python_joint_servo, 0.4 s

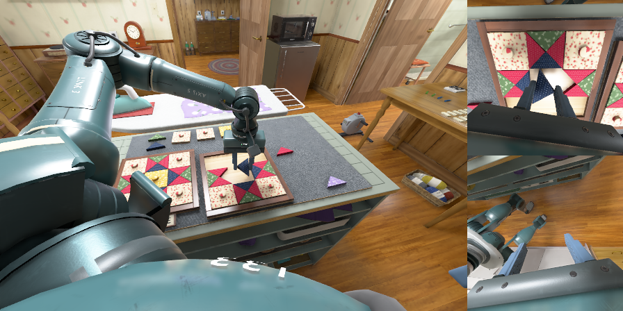R joints 110 52 -102 113 -64 88 4, 374 -184 175, -19 13 -97, 81 -55 -23, 75. L joints 114 58 -124 116 -84 72 91, 407 263 75, 0 -1 -100, -61 79 -1, 36. Torso joints 395. Base. Head 38 43. Camera 94 52 469, 57 45 -68, 62 -78 0
right.servo_j([1.927, 0.906, -1.782, 1.975, -1.113, 1.532, 0.064])
right.gripper.move(0.075)
left.servo_j([1.985, 1.005, -2.169, 2.018, -1.473, 1.252, 1.586])
left.gripper.move(0.036)
torso.move(0.395)
base.move(0.000, 0.000, 0.000)
head.move(0.671, 0.750)

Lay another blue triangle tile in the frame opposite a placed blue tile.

right.servo_j([1.926, 0.906, -1.782, 1.976, -1.114, 1.531, 0.064])
left.servo_j([1.994, 1.128, -2.163, 2.066, -1.510, 1.313, 1.779])
left.gripper.move(0.033)
